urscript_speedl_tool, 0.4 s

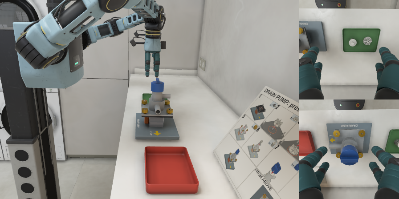R 15 201 921, 0 100 0, -4 0 100, 85, tips 19 -50 131, 19 51 131, -19 51 131, -19 -51 131. L 13 185 1191, 0 100 0, -4 0 100, 112, tips 19 66 131, 19 -66 131, -19 -66 131, -19 66 131. Base. Camera 463, 1 34 94, 100 -4 0

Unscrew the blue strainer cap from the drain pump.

speedl(in_tool([-0.053, 0.005, 0.107, 0.00, 0.00, 0.00]), a=5) # right
rq_move(107) # right
set_thumb([0.000, 0.015, 0.001]) # right
set_index([0.000, -0.015, 0.001]) # right
set_middle([0.000, -0.015, 0.001]) # right
set_ring([0.000, 0.015, 0.001]) # right
speedl(in_tool([-0.002, 0.001, 0.001, 0.00, 0.00, 0.00]), a=5) # left
rq_move(0) # left
set_thumb([0.000, 0.000, 0.000]) # left
set_index([0.000, 0.000, 0.000]) # left
set_middle([0.000, 0.000, 0.000]) # left
set_ring([0.000, 0.000, 0.000]) # left
set_base([0.000, 0.000, 0.000])
